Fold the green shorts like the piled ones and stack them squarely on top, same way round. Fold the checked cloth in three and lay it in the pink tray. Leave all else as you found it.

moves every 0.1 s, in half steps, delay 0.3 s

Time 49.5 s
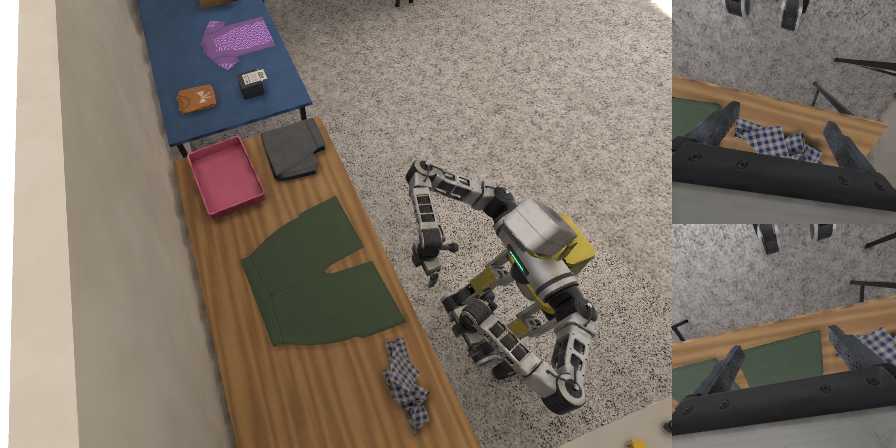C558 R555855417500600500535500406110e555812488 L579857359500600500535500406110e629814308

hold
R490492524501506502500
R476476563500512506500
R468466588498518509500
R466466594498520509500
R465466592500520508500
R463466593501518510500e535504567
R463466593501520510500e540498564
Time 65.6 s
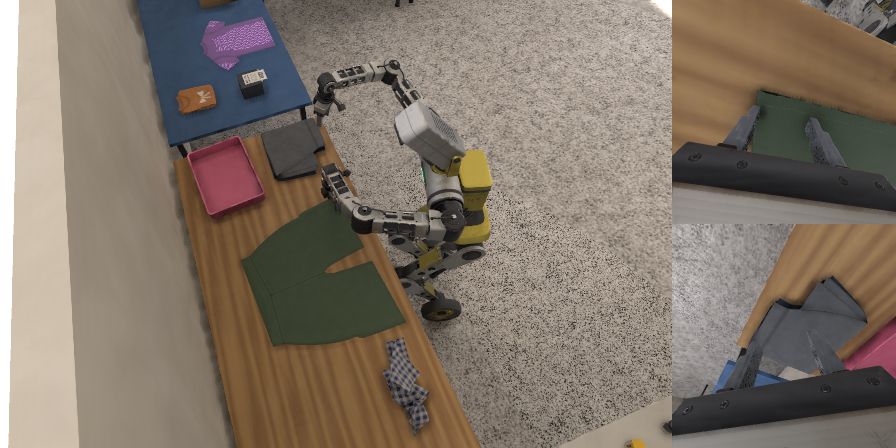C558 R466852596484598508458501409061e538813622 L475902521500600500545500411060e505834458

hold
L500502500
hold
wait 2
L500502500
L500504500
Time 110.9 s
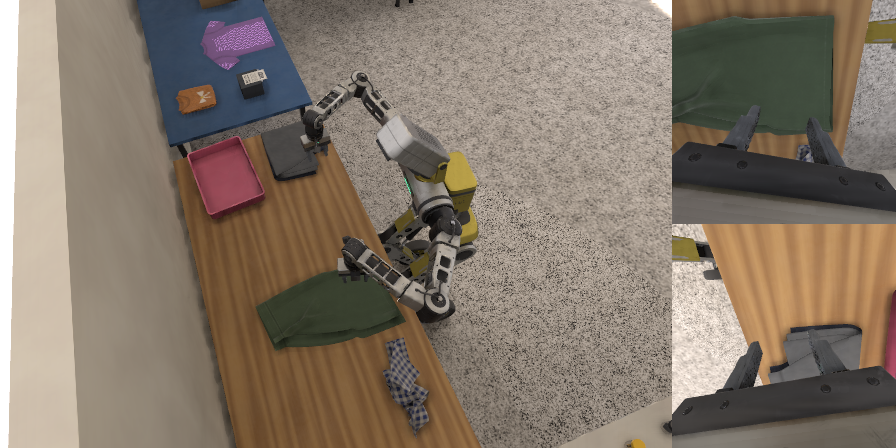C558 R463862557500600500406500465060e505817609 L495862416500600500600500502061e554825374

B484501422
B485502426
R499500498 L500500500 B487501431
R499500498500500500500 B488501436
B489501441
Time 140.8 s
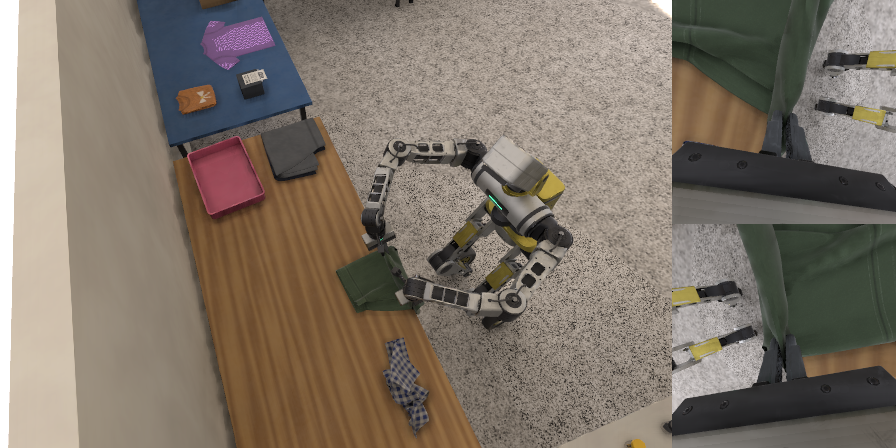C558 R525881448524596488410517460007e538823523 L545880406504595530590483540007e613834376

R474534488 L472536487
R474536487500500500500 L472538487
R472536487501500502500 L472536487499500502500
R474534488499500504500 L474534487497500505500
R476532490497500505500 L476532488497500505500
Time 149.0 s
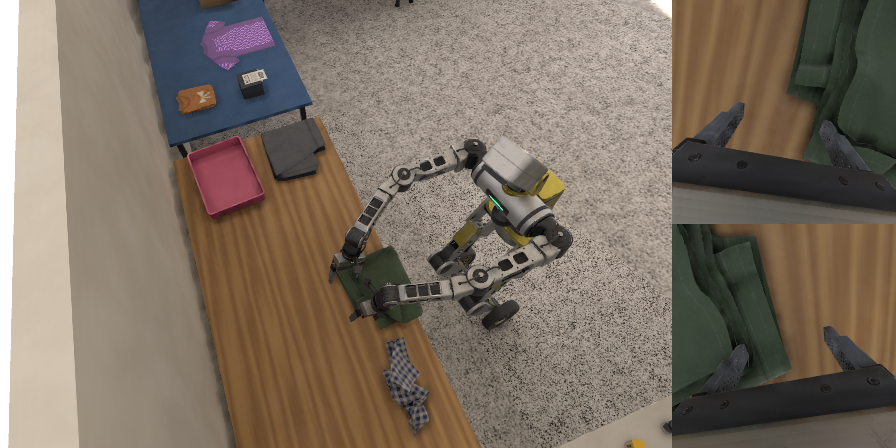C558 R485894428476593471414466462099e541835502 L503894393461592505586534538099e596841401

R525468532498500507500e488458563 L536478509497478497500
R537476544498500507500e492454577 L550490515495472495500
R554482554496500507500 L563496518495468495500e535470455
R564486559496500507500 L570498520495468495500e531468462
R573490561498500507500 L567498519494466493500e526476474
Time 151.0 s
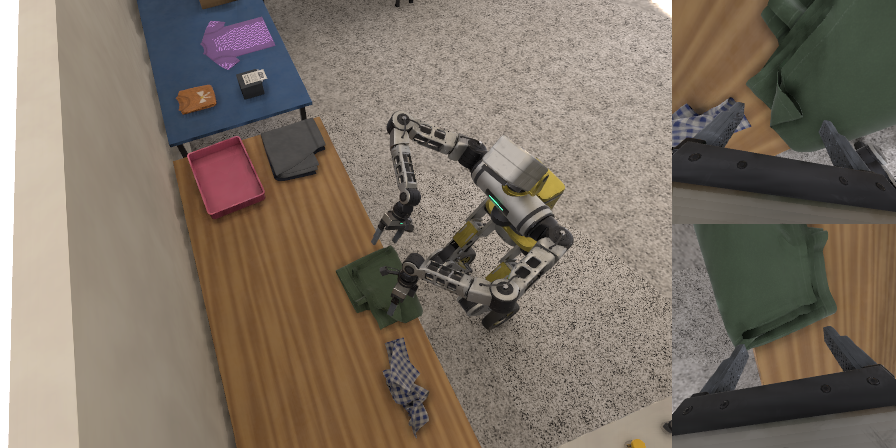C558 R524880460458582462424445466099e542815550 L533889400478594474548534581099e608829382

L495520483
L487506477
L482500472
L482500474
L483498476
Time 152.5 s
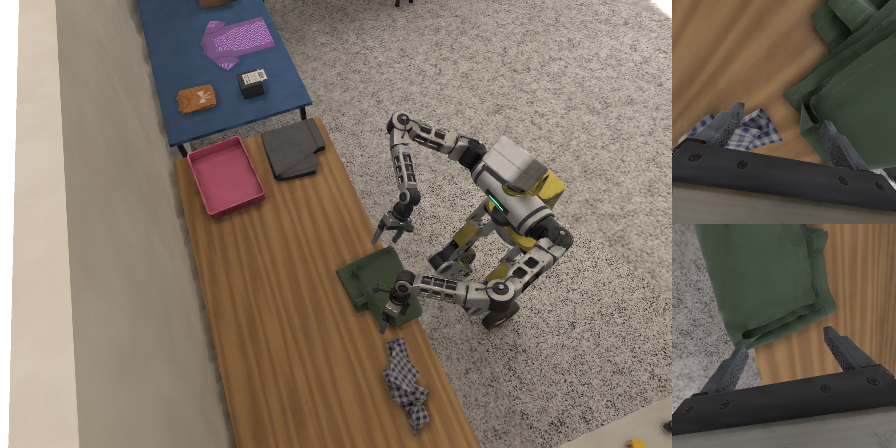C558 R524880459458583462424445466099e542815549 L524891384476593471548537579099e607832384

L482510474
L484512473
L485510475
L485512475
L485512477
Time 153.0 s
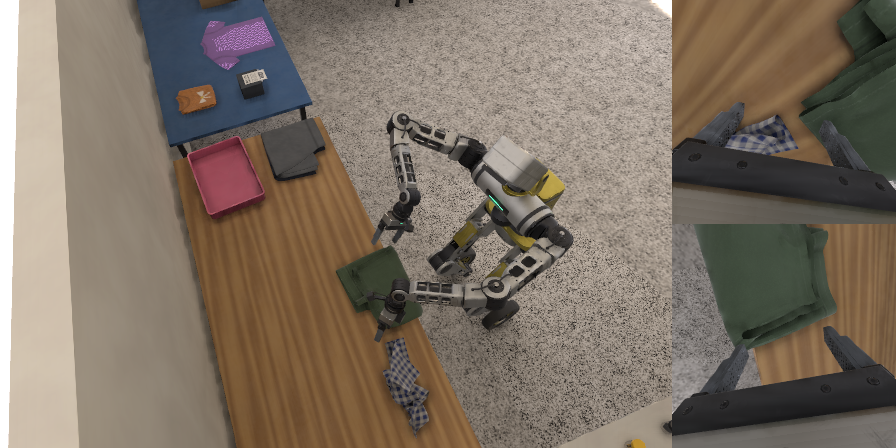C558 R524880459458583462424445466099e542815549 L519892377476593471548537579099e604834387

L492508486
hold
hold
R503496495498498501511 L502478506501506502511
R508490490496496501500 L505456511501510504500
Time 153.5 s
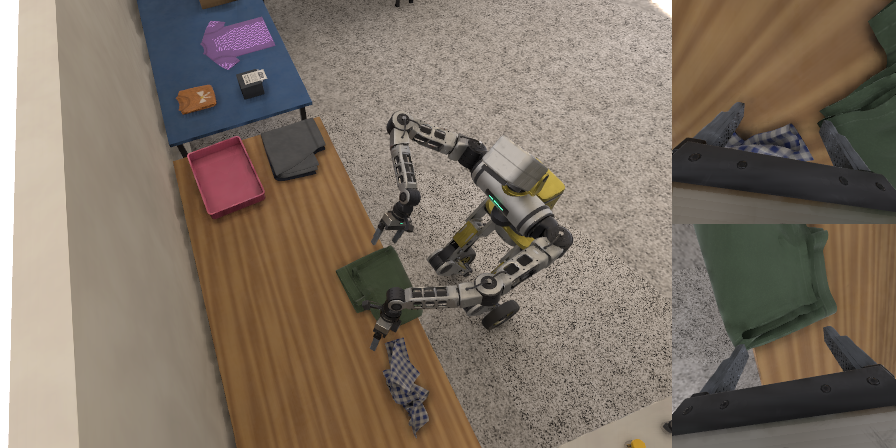C558 R524880459458583462424445466099e542815549 L516895371476593471548537580099e601837391

R511486487494494502500 L511444516502512506500
R511486487492492502500 L514448519502514506500
R511488487492492502500 L518456522500518508500
R511488487494494502500e502494499 L524466527499520511500
R509488487494494502500e502492501 L531472531500522515500
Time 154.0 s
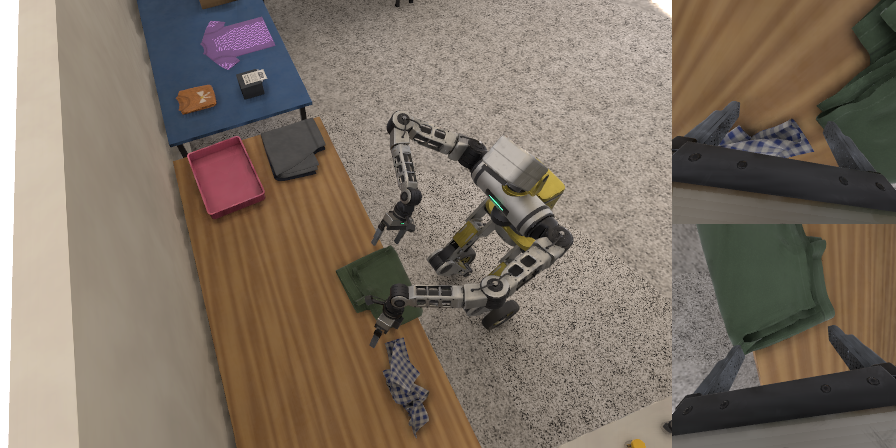C558 R526878458458581459425444465110e542815550 L517888373472592473552538577110e604833386

R509488487494494502500 L535472536500524516500
R509488489494494502500 L542476540500526515500
R511488487494494500500 L547478543498526515500
R509488487494496500500 L552480546498526517500
R508490490494496502500 L557482549500526516500e565494466
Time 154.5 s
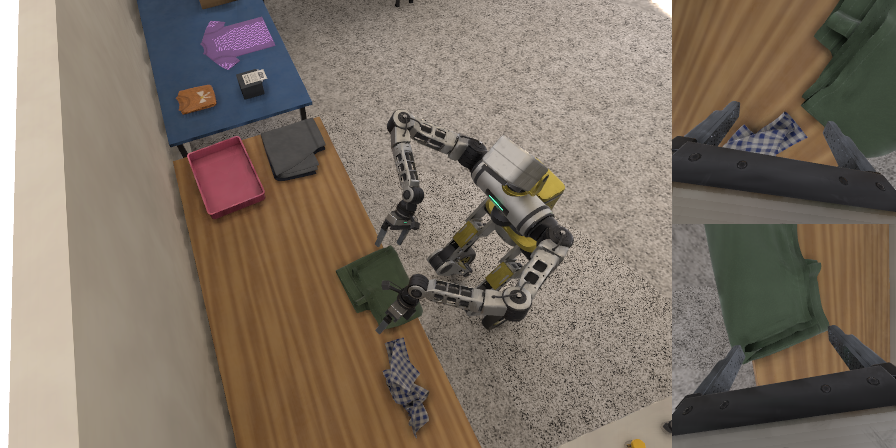C558 R528875454460578452428441464110e543814550 L524878381457588479560545565110e617828374

R508492490494494502500 L561486550500524515500
R506492492496494501500 L563488549499522513500
R505494495496496501500 L563492547499522513500
R505494495496496501500 L560494546499520513500
R505496495496496501500 L557498542499518511500
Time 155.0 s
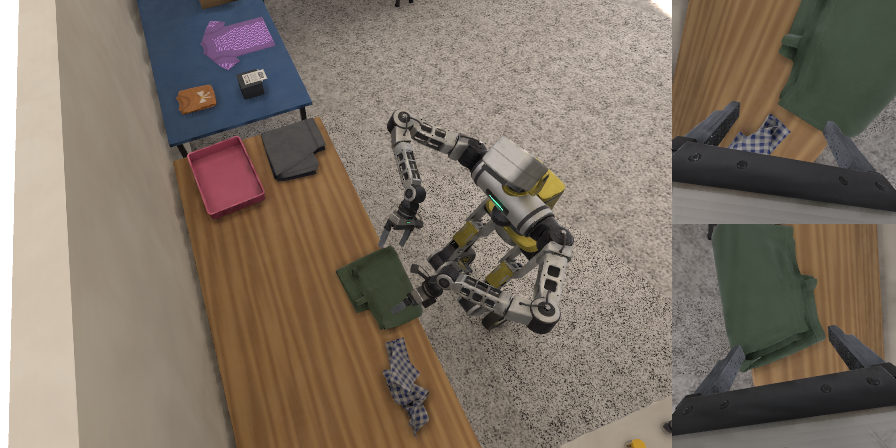C558 R531872451462575446430438464110e543814551 L539872393440580490566556550110e635826364

R503498495496496501500 L549498536500516508500
L529498521
L508500508
hold
hold
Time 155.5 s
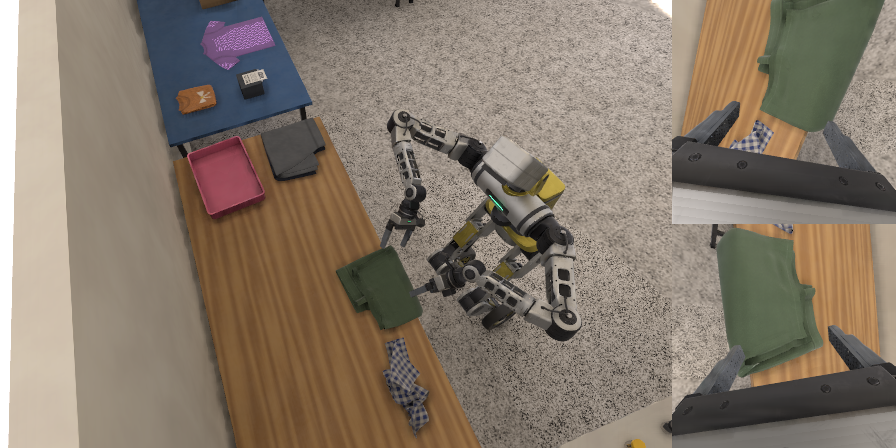C558 R532871450463572442432436463110e543815551 L554871405431572500567564537110e648829359

hold
L500500500 B500500495
B499500486
B497500475
R501498502 B496500466
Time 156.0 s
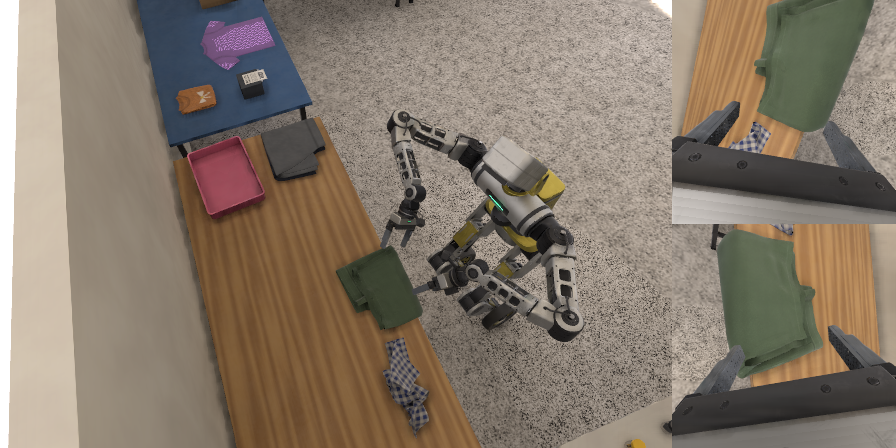C558 R532871450463572441433436463110e543815552 L555871406431572501567564537110e649829359

B495500457
R499500502 L499500502 B495500449
B494500441
B493501434
L500500500500502500500 B492501429
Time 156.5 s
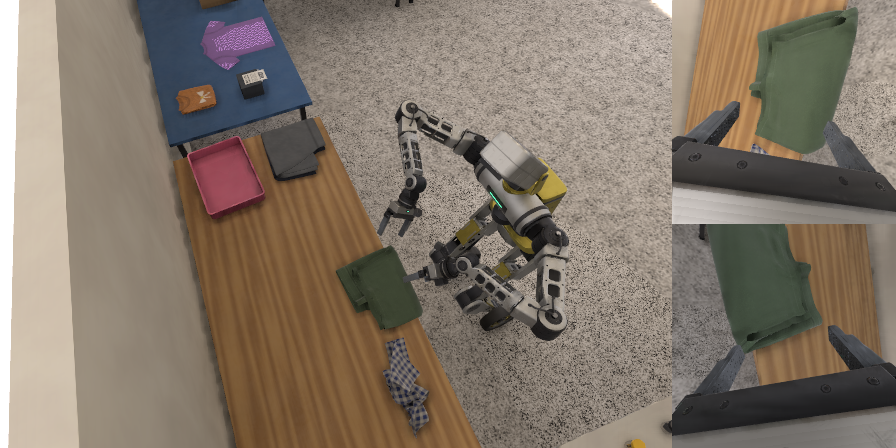C558 R530871465457572446429436472110e551815563 L548871418431572509571564528110e638829360

R500500500500502500500 B492501424
R501500502 B491500421
B491500419
B491501419
B492501419
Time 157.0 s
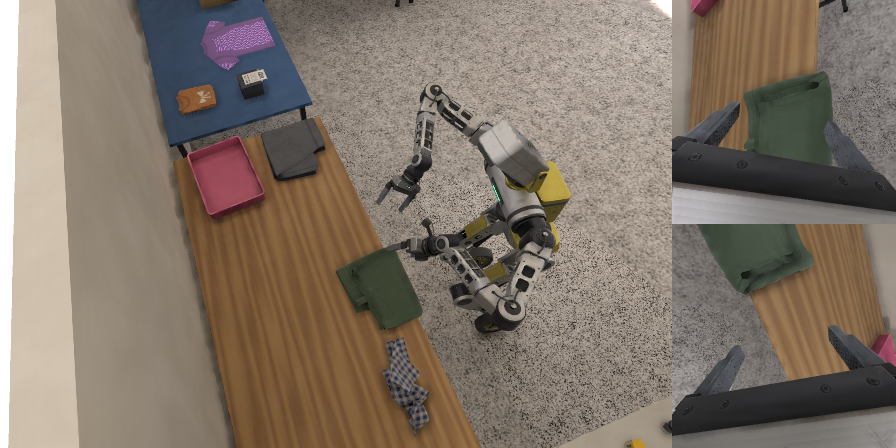C558 R532871498444572460424436492110e577815586 L537871448437572527576564508110e610829368

L500500500 B492501421
B492500424
B492500428
B493500433
B493501440
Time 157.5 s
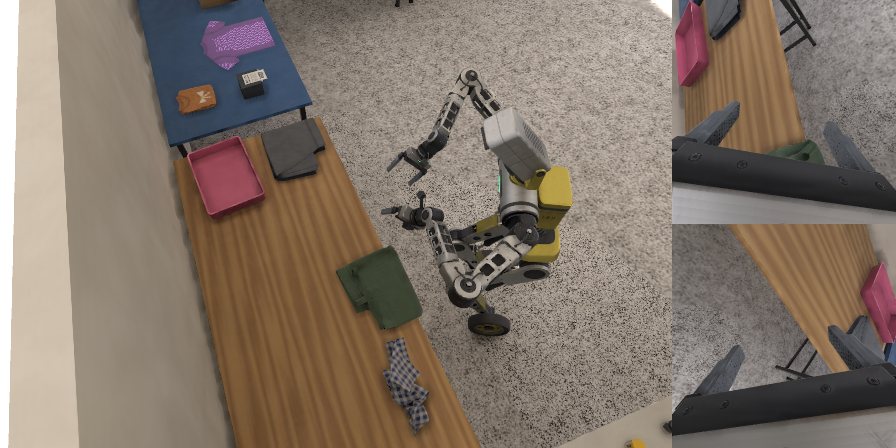C558 R545871533434572478425436515110e614815604 L535871484448572545575564485110e580829387

R498500499 L499500498 B494501448
B495500456
L499500498 B497500465
B498500474
R499500498 L499500498 B498500484
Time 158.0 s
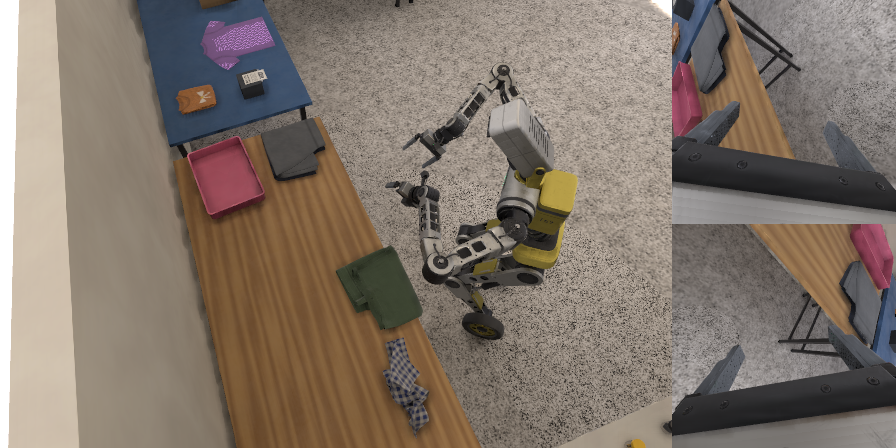C558 R561871556431572493430436531110e646815610 L541871511459572556570564469110e562829407

R499500496500498500500 L499500498501498502500 B499500495
B499500506
L499500498500500500500 B498500517
B497500527
B495500538
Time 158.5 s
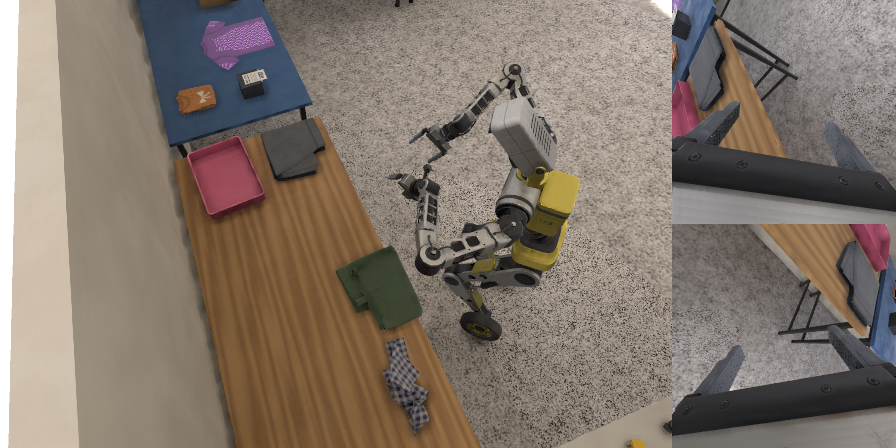C558 R567871562431572497432436535110e658815610 L544871518462572558568565465110e557829415

R498500499 B494500548
L499500498 B493499556
B493499563
B492499570
B491500575
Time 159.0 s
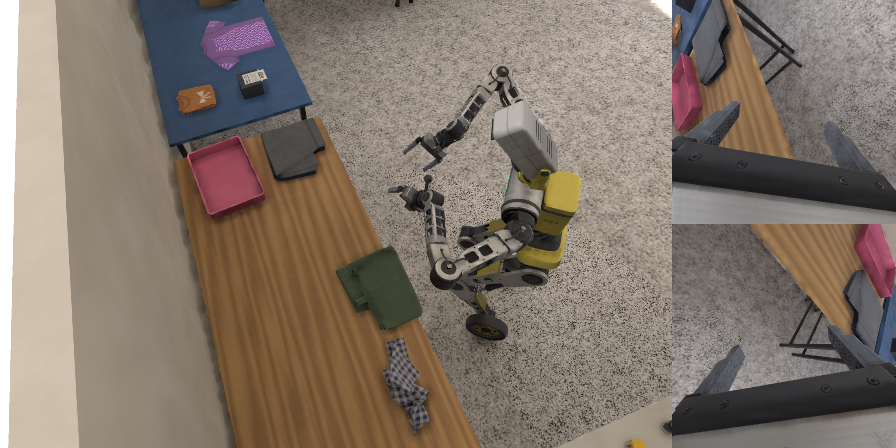C558 R559871547432572488428436526110e645815608 L543871501455572553572564474110e568829402

L499500498 B490500578
B490500580
B490499580
B491499579
R500500500 B491499576
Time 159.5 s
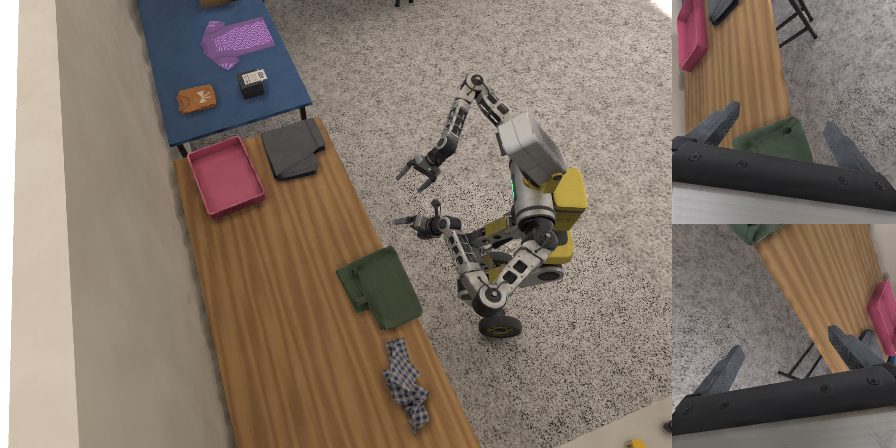C558 R551871516438572470423436506110e618815598 L548871466442572538576564494110e598829378

B492499572
B492499566
B493500558
L501500502 B494500550
B495500541
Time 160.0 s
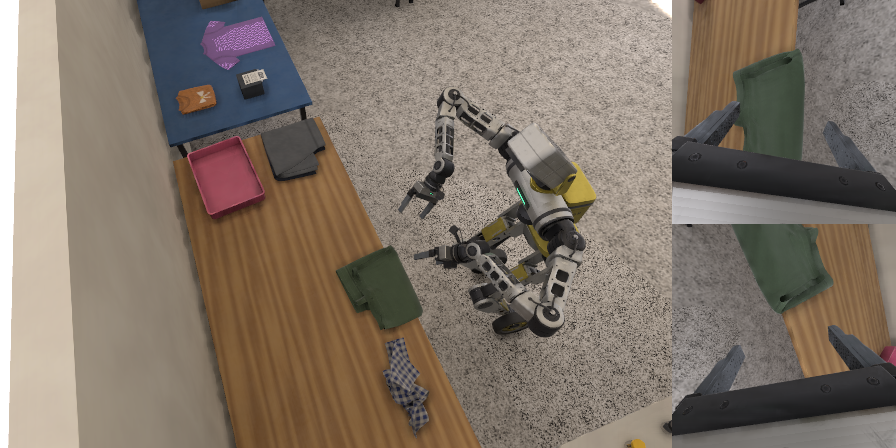C558 R552871482448572454425436484110e593815579 L563871433434572521575564516110e636829363

R501500502 B496500531
B498500520
R499500502 L498500501 B499500509
L497500503
L499500502
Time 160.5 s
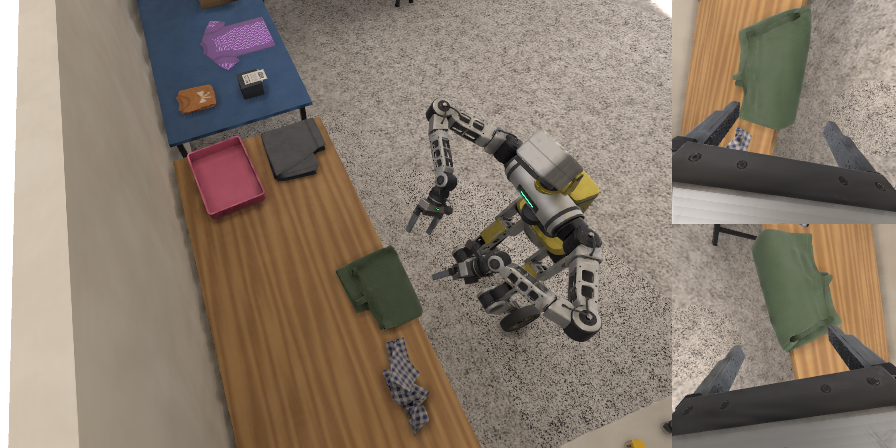C558 R557871463456572446428436472110e581815564 L575871417431572510571564527110e661829359

hold
hold
R500502500 L500502500
R500512500e500512500 L500510500e500512500
R500526500e500526500 L500526500e500526500
R500540500e500538500 L500540500e500538500
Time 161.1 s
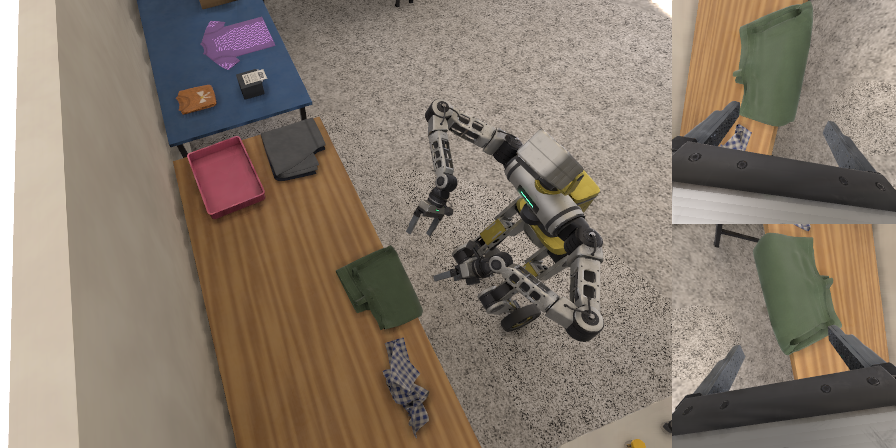C558 R557871463457572446429436472110e580815563 L575871416431572509571564528110e663829359

R500548500e498546499 L500550500e500546500
R500550500e498546499 L500550500e500546500
R500544500e500542500 L500544500e500542500
R500542500e500542500 L500542500e500542500
R500542500e500542500 L500540500e500542500
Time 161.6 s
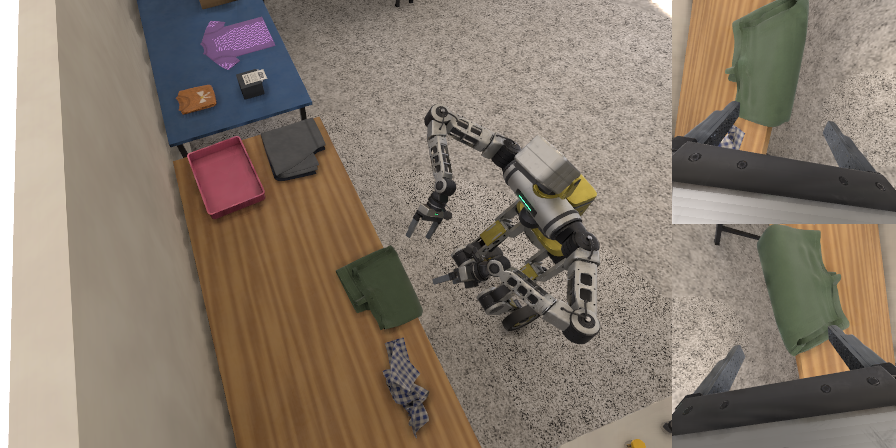C558 R557879463457572446429436471110e580823563 L575879416431572509571564528110e663837359

R500542500e500542500 L500542500e500542500
R500542500e500542500 L500542500e500542500
R500542500e500542500 L500542500e500542500
R500540500e500542500 L500540500e500540500
R500536500e502538499 L500536500e500538500
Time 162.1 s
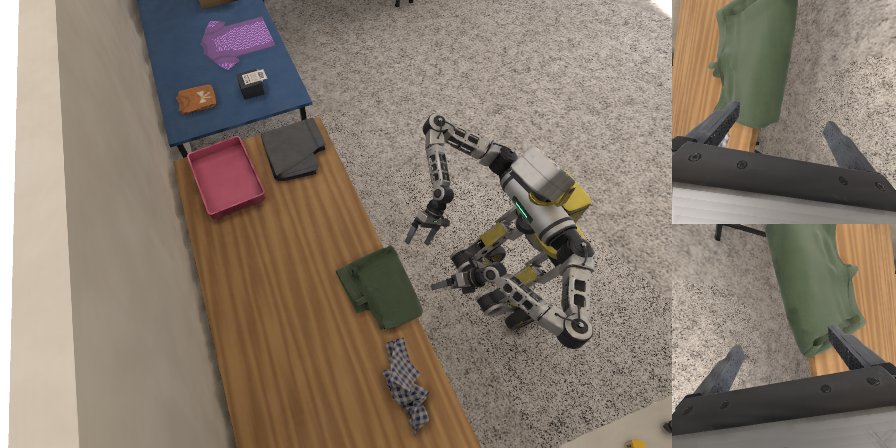C558 R557891463457572446429436472110e579834563 L575891416431572509571564528110e663848359

R500526500e502532501 L500524500e500532500
L500510500
hold
hold
hold
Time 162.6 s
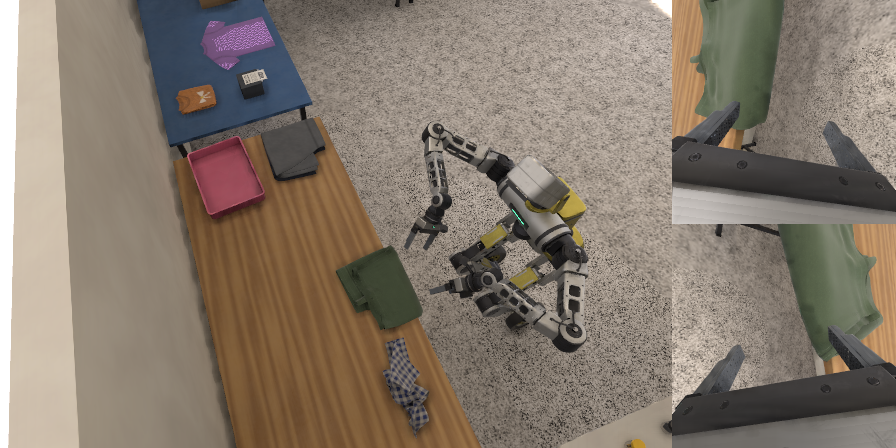C558 R557901463457572446429436471110e580845563 L575900416431572509571564528110e663859359

hold
R496504501497500505500 L496506499497500505500
R492508500497500511500 L493510498497500511500
R490512501495500514500 L489512499495500514500
R487510497494500516500 L484510496494500516500
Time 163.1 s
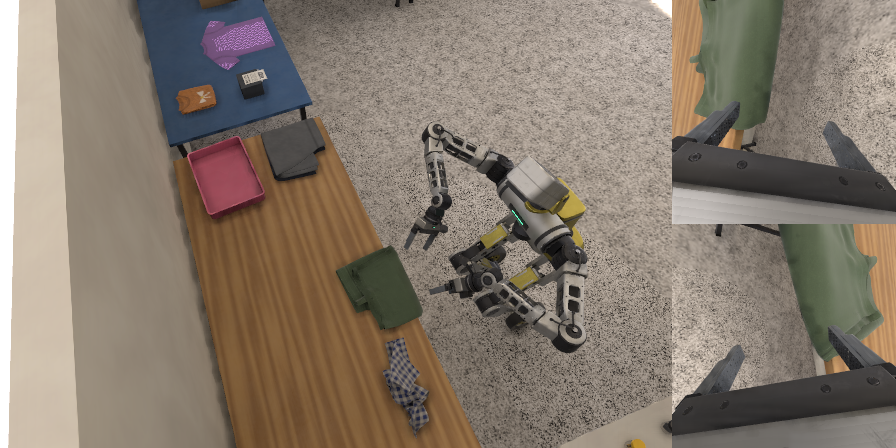C558 R557901463457572446429436472110e580845563 L575900416431572509571564528110e663859359

R481508497493502519500 L481508497493502519500
R478508494493502519500 L476508494493502519500
R473506491491500519500 L471506491493500519500
R468504490491500521500 L468504490493500521500
R468502488493502521500 L466502491493500521500
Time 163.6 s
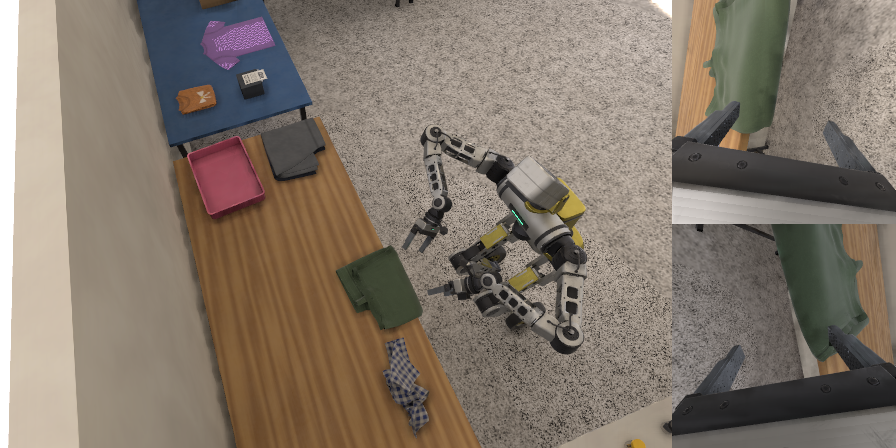C558 R554903462447563443438426475110e579850564 L572903416422563506562575524110e663863359

R467500486495502518500e492514486 L464500491493502519500
R465498485496500509500 L459498488e481502507
R460498484 L459498488
R460496482498500501500 L457496487
R461498480 L457496487
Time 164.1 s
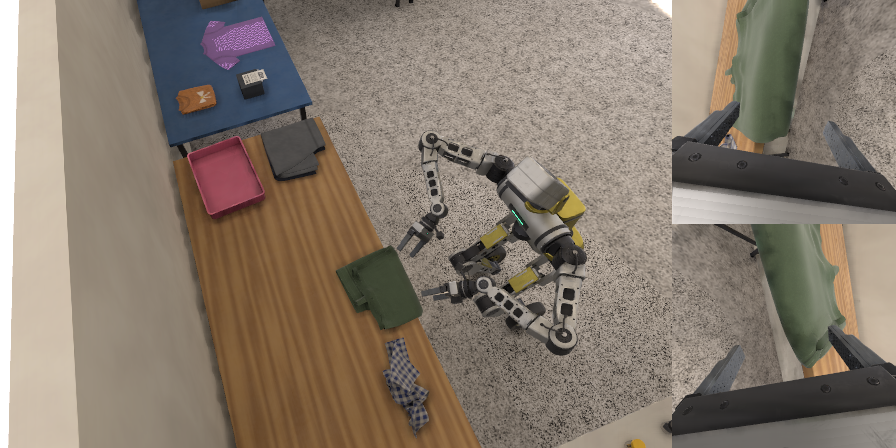C558 R545904459437549440452414481110e576856562 L563904413412548503548586518110e661869360

R464496481 L459494488
R469496484 L464496489
R481498491 L478498494
R493500496
hold
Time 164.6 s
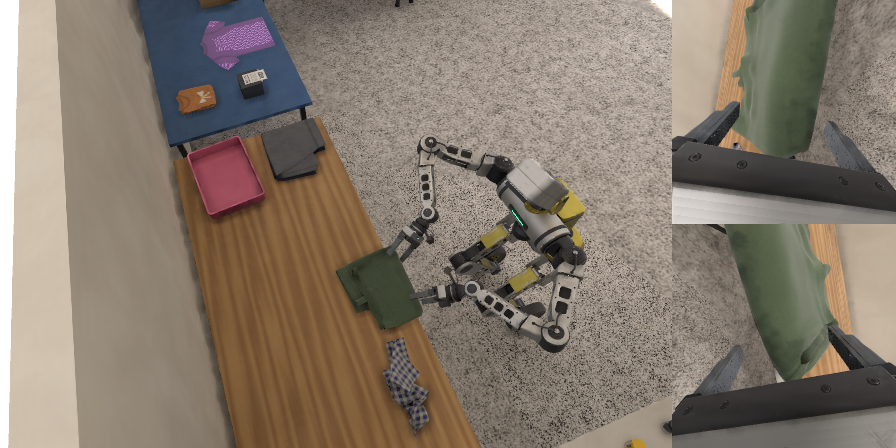C558 R535903454436547439453413482110e575856557 L552903410412547503547586518110e655868362

hold
R498510501 L499510496
R494516500 L495516495501498502500
R486512495e497498488 L488512493
R484502494501500502500e497494490 L484502494
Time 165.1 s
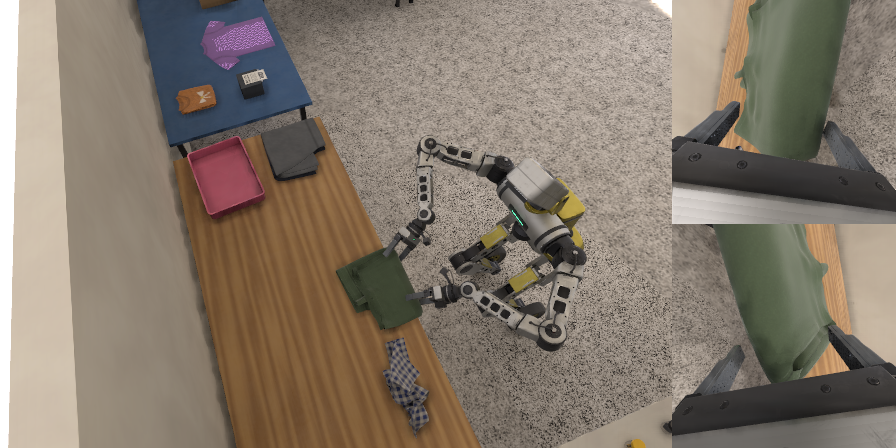C558 R532903453436547439453413482110e574856556 L549903409412547503547587518110e653868363

R488498495 L488500495
hold
hold
hold
R502498501500500500460 L502498501500500500460
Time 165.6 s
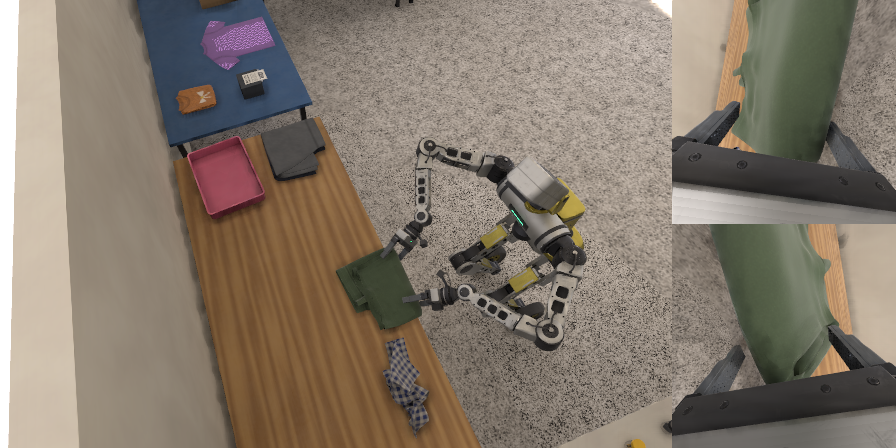C558 R529905452436547439454413482110e574857554 L546905408412547502546587518110e652869363

R505496503500500500460 L504496501499500498460
R507494502499500498460 L505494503499500498460
R507492502 L505492503498500501476
R505492503 L507492502
R504494501 L505494503500500500500
R502498501500498500467 L502496501
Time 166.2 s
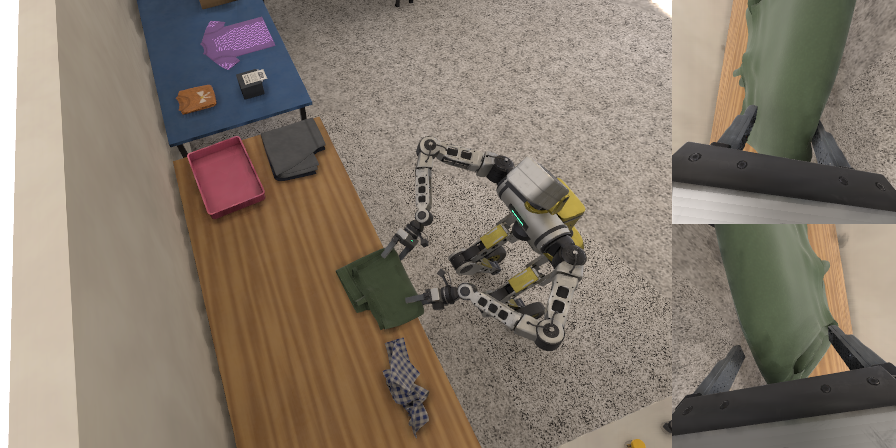C558 R531904452436547439453414482110e574856554 L547904408412547502547586518054e652868363

R502500499
R500500500500500500500
hold
hold
hold
